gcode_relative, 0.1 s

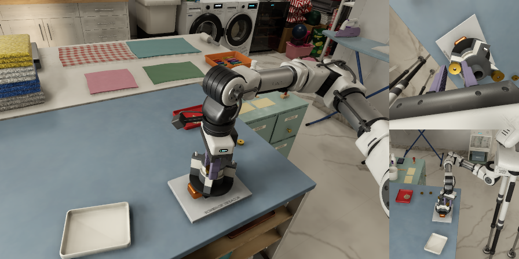R 547 215 142, -1 0 -100, 96 -28 -1, 33. Base. Camera 189 476 582, 70 -40 -60, -45 -89 7

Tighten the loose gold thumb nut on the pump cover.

G91 G1 X0.0 Y0.0 Z0.0 A0.0 B0.0 C12.0 S33.0
